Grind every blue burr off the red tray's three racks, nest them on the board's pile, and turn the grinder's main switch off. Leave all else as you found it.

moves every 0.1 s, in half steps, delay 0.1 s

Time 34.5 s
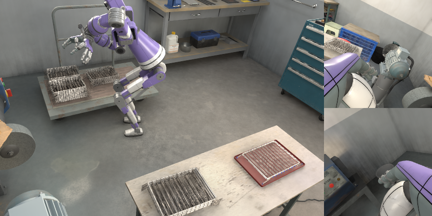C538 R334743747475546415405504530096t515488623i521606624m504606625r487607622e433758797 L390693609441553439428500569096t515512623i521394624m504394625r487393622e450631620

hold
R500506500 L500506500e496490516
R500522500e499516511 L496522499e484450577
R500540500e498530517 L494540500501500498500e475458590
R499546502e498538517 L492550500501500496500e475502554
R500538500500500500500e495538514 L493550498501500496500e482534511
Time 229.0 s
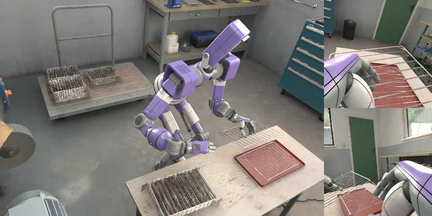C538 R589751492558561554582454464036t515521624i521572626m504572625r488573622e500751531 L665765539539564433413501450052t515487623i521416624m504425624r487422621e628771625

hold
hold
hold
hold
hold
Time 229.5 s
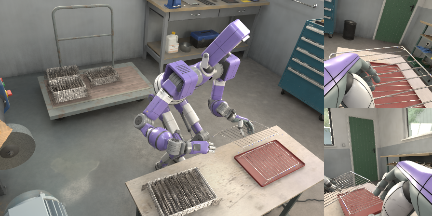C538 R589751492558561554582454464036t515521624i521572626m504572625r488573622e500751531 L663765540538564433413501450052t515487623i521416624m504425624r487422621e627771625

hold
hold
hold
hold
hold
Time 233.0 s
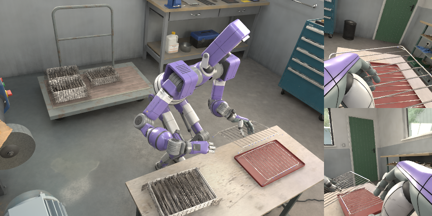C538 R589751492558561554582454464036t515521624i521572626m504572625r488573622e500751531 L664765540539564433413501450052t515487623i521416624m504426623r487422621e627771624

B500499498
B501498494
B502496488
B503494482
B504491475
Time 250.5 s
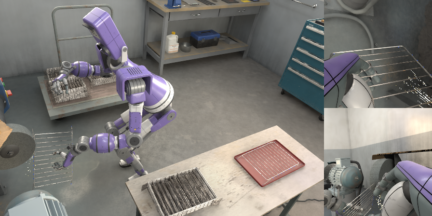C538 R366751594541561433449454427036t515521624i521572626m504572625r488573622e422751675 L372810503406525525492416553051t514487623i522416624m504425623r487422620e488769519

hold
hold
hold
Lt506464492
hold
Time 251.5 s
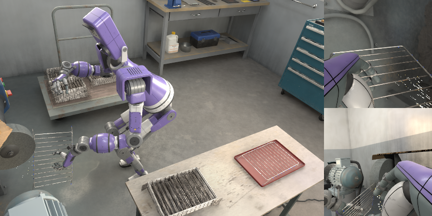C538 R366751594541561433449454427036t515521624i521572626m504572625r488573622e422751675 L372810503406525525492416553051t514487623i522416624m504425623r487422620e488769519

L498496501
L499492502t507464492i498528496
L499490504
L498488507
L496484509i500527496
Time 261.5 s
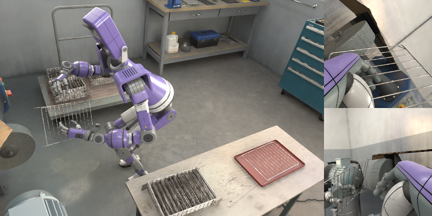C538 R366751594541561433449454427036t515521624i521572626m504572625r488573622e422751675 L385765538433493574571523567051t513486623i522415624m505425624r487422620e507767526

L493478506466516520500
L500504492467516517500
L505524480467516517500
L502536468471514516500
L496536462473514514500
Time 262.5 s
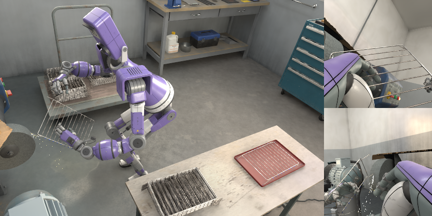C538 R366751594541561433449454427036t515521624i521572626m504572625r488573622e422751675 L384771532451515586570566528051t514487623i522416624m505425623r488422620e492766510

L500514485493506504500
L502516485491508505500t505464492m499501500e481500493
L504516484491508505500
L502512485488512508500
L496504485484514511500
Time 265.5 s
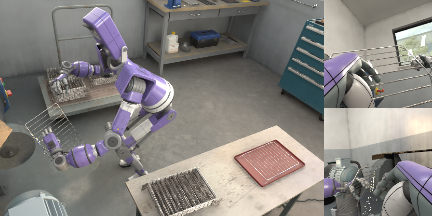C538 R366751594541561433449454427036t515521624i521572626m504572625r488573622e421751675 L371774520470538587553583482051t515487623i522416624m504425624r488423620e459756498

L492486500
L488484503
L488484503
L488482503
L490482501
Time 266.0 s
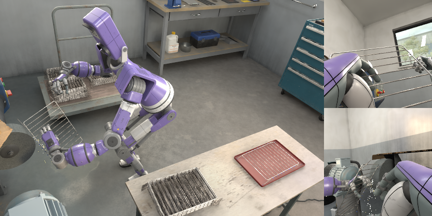C538 R366751594541561433449454427036t515521624i521572626m504572625r488573622e421751675 L369770521470538587553583482051t516487623i522416624m504425624r488423620e459755498

L490484501
L490484501t502464493m501501500
L488482503
L490482503
L490482501
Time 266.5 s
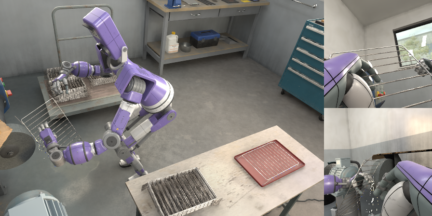C538 R366751594541561433449454427036t515521624i521572626m504572625r488573622e421751675 L366766521470538587553583482052t515487623i522416624m504425624r488423620e458755497

L490484501
L488484503
L488482503
L490482503
L490482501
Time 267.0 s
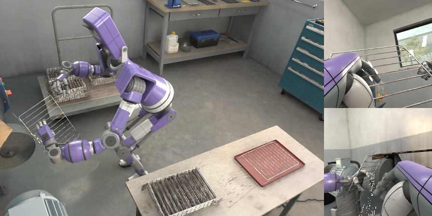C538 R366751594541561433449454427036t515521624i521572626m504572625r488573622e421751675 L364763522470538587553583482052t515487624i522416624m505425624r488423620e457754497

L490484503
L490484503
L490484503
L488482503
L488482503
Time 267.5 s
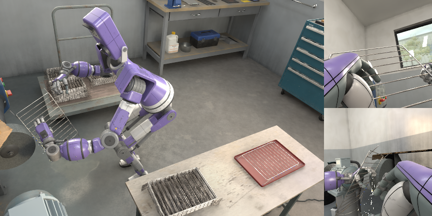C538 R366751594541561433449454427036t515521624i521572626m504572625r488573622e421751675 L362759523470538587554583483052t516487624i522416624m505425624r488423620e455753496

L490484503
L490484503
L490482503
L490484503
L490486501
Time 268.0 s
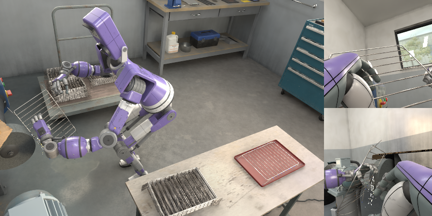C538 R366751594541561433449454427036t515521624i521572626m504572625r488573622e421751675 L359754524470538587554583483052t516487624i522416624m505425624r488423620e454752496

L490484503t501464492
L490484503
L490484503
L490484503
L488484503
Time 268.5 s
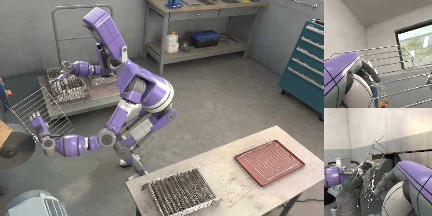C538 R366751594541561433449454427036t515521624i521572626m504572625r488573622e421751675 L356750525470538587554583483051t515487623i522416624m505425624r488423620e452751496

L488484503
L490484503
L490482503
L490484503
L491484505
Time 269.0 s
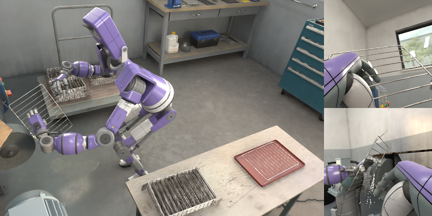C538 R366751594541561433449454427036t515521624i521572626m504572625r488573622e421751675 L354746526469538587554582483051t515487623i522416624m505425624r487424620e450749495

L490486503
L490484503
L488484503
L490482503
L490484503
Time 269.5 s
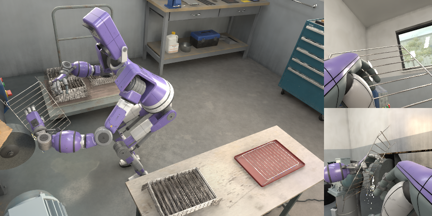C538 R366751594541561433449454427036t515521624i521572626m504572625r488573622e421751675 L351743527470538587554583483051t515487623i522416624m505425624r487424620e447748495

L490484503
L490484503
L490484503
L490484503
L490486503
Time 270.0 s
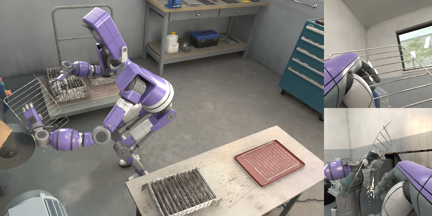C538 R366751594541561433449454427036t515521624i521572626m504572625r488573622e421751675 L349739528470538587554582483051t515487623i522416624m505425624r487424620e445746495

L490484503
L491484505t500464492i499527496
L489484505
L488484503
L490484503
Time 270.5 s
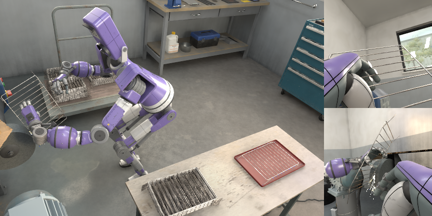C538 R366751594541561433449454427036t515521624i521572626m504572625r488573622e421751675 L346735529470538587554582483051t515487623i521416624m505425624r487423620e443744495

L490484503
L490484503
L490484503
L494490502
hold
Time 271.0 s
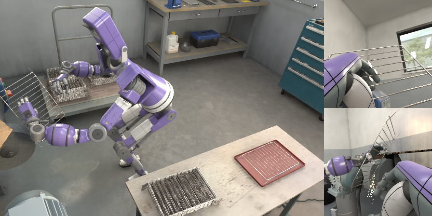C538 R366751594541561433449454427036t515521624i521572626m504572625r488573622e421751675 L344731530470538587554582483051t515487623i521416624m505425624r487424620e440742495

hold
L499498498499502502500
hold
hold
L500500500
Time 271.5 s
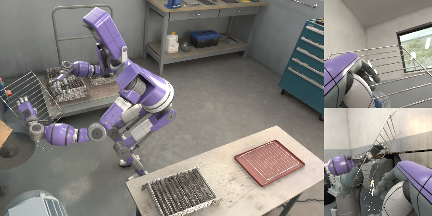C538 R366751594541561433449454427036t515521624i521572626m504572625r488573622e421751675 L343730530469538588554583483051t515487623i521415624m505425624r487424621e440741495

hold
hold
hold
hold
L504490507
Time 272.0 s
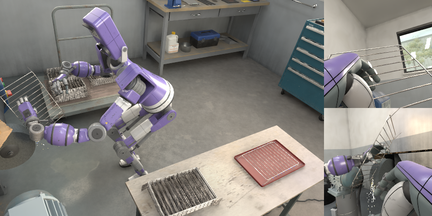C538 R366751594541561433449454427036t515521624i521572626m504572625r488573622e421751675 L343730530469537588554583483051t515487623i521415624m505425624r487424621e440742495

L506480515497504503500
L506460521493506504500
L502442522493506504500
L492434515493506504500
L483440507495506505500t503464492i499528496m499502499r501503500
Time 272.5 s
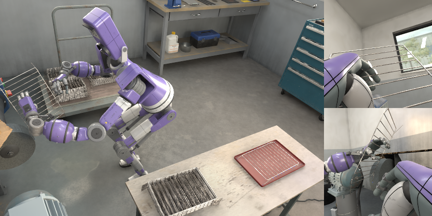C538 R366751594542561433449454427036t515521624i521572626m504572625r488573622e421751675 L344723533471540587552583479051t513487623i521416624m505425624r487423620e439739494

L482462501495504504500
L484484496497504503500i500526497
L491496496497504503500
L498500501
L502500501497502503500
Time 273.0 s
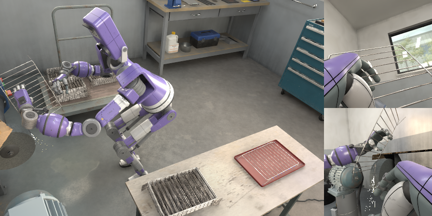C538 R366751594541561433449454427036t515521624i521572626m504572625r488573622e421751675 L341715534473542587549584475051t516486623i521415624m503426623r488424620e433733494

L502500499
hold
L500498500
L510494508
L523492515t498465492
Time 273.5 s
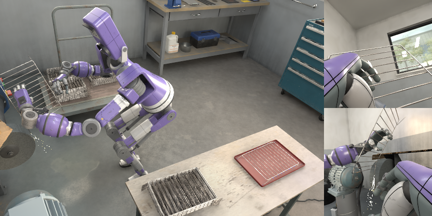C538 R366751594541561433449454427036t515521624i521572626m504572625r488573622e421751675 L341715534473542587548584474051t516486623i522415624m503426623r488424620e433733494

L535494523i499529496r500503500
L545500527
L563512518497504497500t504465493r500504500
L579526499495506491500
L584542473494510485500e569520465
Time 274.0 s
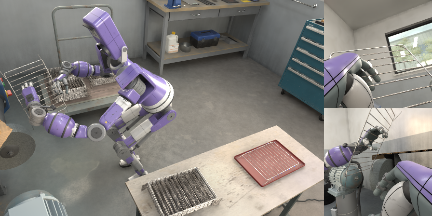C538 R366751594542561433449454427036t515521624i521572626m504572625r488573622e421751675 L349714539473543586548584473051t512486623i522415624m503426623r488422621e442738490

L580550451493512481500
L573554441493514481500
L574554436490514480500
L574556438490514480500t505464492m501501500
L574554438490514480500
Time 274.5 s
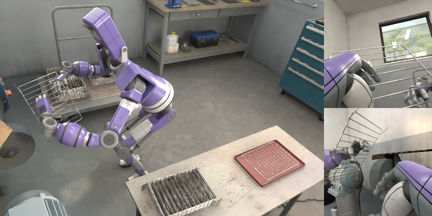C538 R366751594541561433449454427036t515521624i521572626m504572625r488573622e421751675 L371727528489552585557573462051t513487623i522415624m504426623r488422621e459740481

L569552442493512481500
L560544448493510483500
L547536460494510487500
L533524470495508491500
L519514485
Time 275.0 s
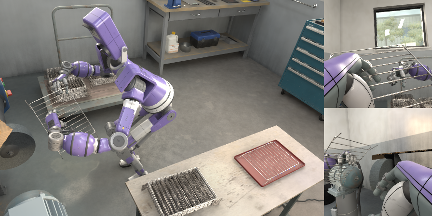C538 R366751594541561433449454427036t515521624i521572626m504572625r488573622e421751675 L389740514505558581563561452051t514486623i522415624m504425623r488422621e470737475

hold
hold
Lt505464492
hold
hold
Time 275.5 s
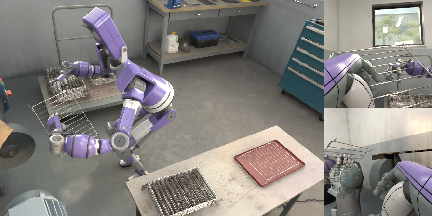C538 R366751594541561433449454427036t515521624i521572626m504572625r488573622e421751675 L391742512508559581563560450051t514486623i522415624m504425623r488422621e471736474

hold
hold
hold
hold
hold
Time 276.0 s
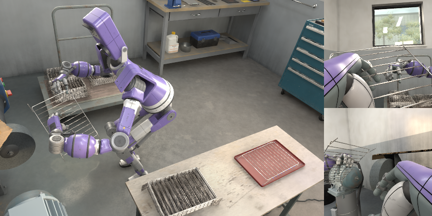C538 R366751594541561433449454427036t515521624i521572626m504572625r488573622e421751675 L391742512508559581563560450051t515486623i522415624m504425623r488422621e471736474

hold
hold
hold
hold
hold
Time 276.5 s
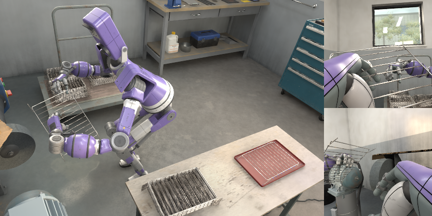C538 R366751594541561433449454427036t515521624i521572626m504572625r488573622e421751675 L391742512508559581563560450051t515486623i522415624m504425623r488422621e471736474

hold
hold
hold
hold
hold
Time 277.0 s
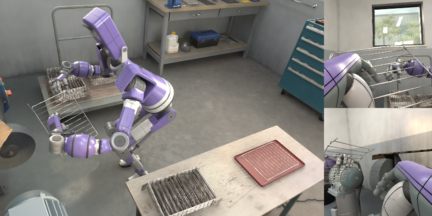C538 R366751594541561433449454427036t515521624i521572626m504572625r488573622e421751675 L391742512508559581563560450051t515486623i522415624m504425623r488422621e471736474

hold
hold
hold
hold
hold
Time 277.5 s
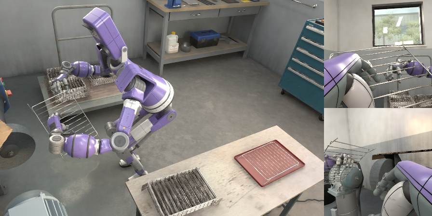C538 R366751594541561433449454427036t515521624i521572626m504572625r488573622e421751675 L391742512508559581563560450051t515486623i522415624m504425623r488422621e471736474

hold
hold
hold
hold
hold
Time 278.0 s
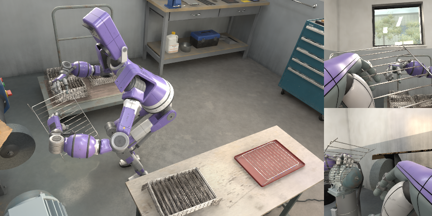C538 R366751594541561433449454427036t515521624i521572626m504572625r488573622e421751675 L391742512508559581563560450051t515486623i522415624m504425623r488422621e471736474

hold
hold
hold
hold
hold
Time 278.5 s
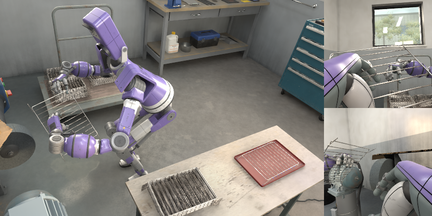C538 R366751594541561433449454427036t515521624i521572626m504572625r488573622e421751675 L391742512508559581563560450051t515486623i522415624m504425623r488422621e471736474

hold
hold
hold
hold
hold
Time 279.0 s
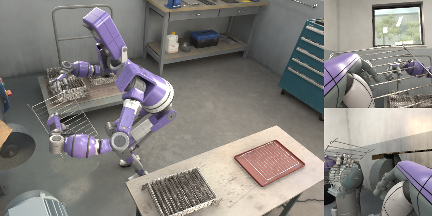C538 R366751594541561433449454427036t515521624i521572626m504572625r488573622e421751675 L391742512508559581563560450051t515486623i522415624m504425623r488422621e471736474

hold
hold
Lt505464493m500500501r499503500
hold
hold
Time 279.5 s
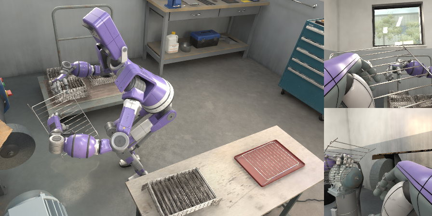C538 R366751594541561433449454427036t515521624i521572626m504572625r488573622e421751675 L391742512508559581563560450051t515487623i522415624m504425624r488422621e471736474

Lt504464492i498528496m500502499
hold
hold
hold
Lt502465492m500501500r500503500
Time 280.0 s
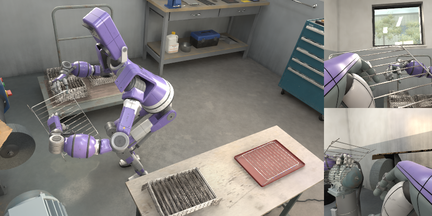C538 R366751594541561433449454427036t515521624i521572626m504572625r488573622e421751675 L391742512508559581563560450051t516486623i520415624m504425623r487423621e471736474

hold
hold
hold
hold
hold
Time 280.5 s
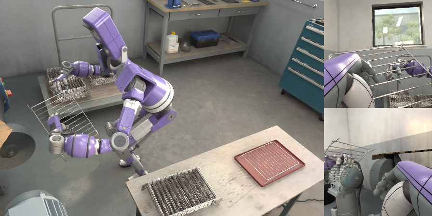C538 R366751594541561433449454427036t515521624i521572626m504572625r488573622e421751675 L391742512508559581563560450051t516486623i520415624m504425624r487423621e471736474

hold
hold
Lt501465492r501503500
hold
hold
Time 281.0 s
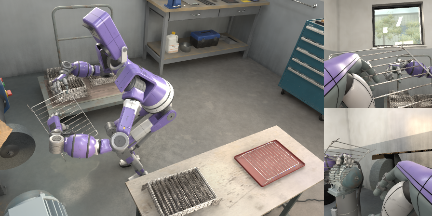C538 R366751594541561433449454427036t515521624i521572626m504572625r488573622e421751675 L391742512508559581563560450051t516486623i520415624m504425624r487423621e471736474

hold
hold
hold
hold
hold
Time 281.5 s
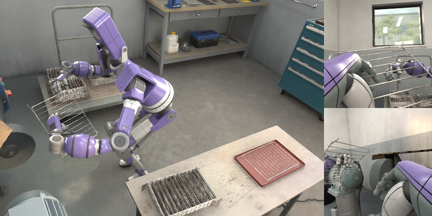C538 R366751594541561433449454427036t515521624i521572626m504572625r488573622e421751675 L391742512508559581563560450051t515486623i520415624m504425624r488423621e471736474

hold
hold
hold
hold
hold
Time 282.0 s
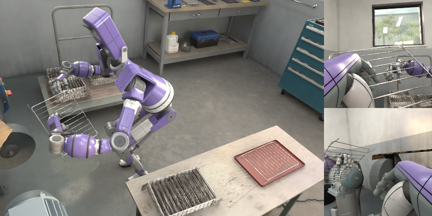C538 R366751594541561433449454427036t515521624i521572626m504572625r488573622e421751675 L391742512508559581563560450051t515486623i520415624m504425624r488423621e471736474

hold
hold
hold
hold
hold
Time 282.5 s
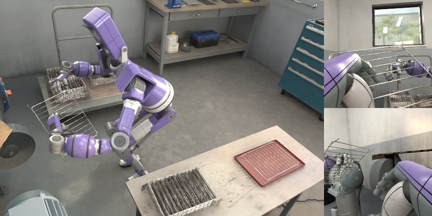C538 R366751594541561433449454427036t515521624i521572626m504572625r488573622e421751675 L391742512508559581563560450051t515486623i520415624m504425624r488423621e471736474

hold
hold
hold
hold
hold
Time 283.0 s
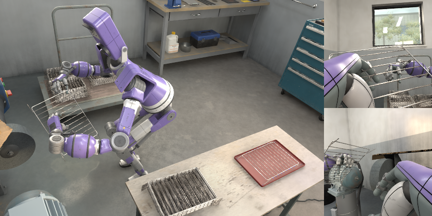C538 R366751594541561433449454427036t515521624i521572626m504572625r488573622e421751675 L391742512508559581563560450051t515486623i520415624m504425624r488423621e471736474

hold
hold
hold
hold
hold
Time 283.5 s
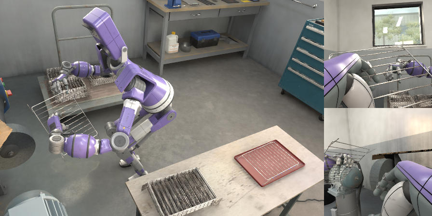C538 R366751594541561433449454427036t515521624i521572626m504572625r488573622e421751675 L391742512508559581563560450051t515486623i520415624m504425624r488423621e471736474

hold
hold
hold
hold
hold
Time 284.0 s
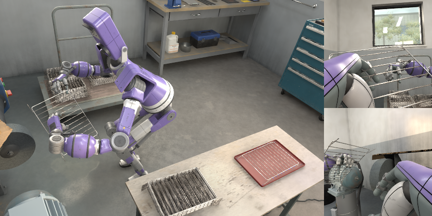C538 R366751594541561433449454427036t515521624i521572626m504572625r488573622e421751675 L391742512508559581563560450051t515486623i520415624m504425624r488423621e471736474

Li501528496r499503500
hold
hold
hold
hold
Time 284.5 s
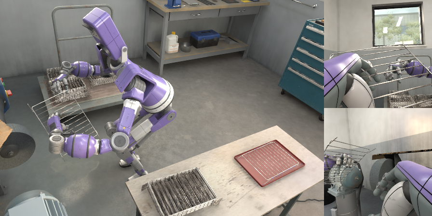C538 R366751594541561433449454427036t515521624i521572626m504572625r488573622e421751675 L391742512508559581563560450051t514486623i522416624m504425624r487423621e471736474

hold
hold
hold
hold
hold
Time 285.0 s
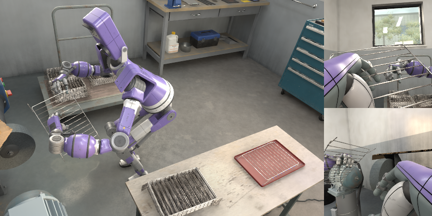C538 R366751594541561433449454427036t515521624i521572626m504572625r488573622e421751675 L391742512508559581563560450051t514486623i523416624m504425624r487423621e471736474

hold
hold
hold
hold
hold
